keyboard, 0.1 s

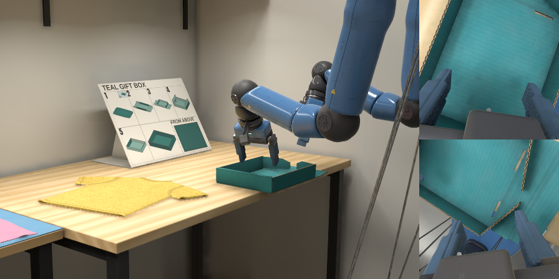R 289 305 1812, -31 90 -31, 4 33 94, 64. L 144 341 1699, 21 88 42, 88 1 -47, 92. Base. Camera 414, 0 17 99, 100 0 0

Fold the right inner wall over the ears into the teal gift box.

R> d8 f1 w4 k1 e3 l1 L> d2 f6 w2
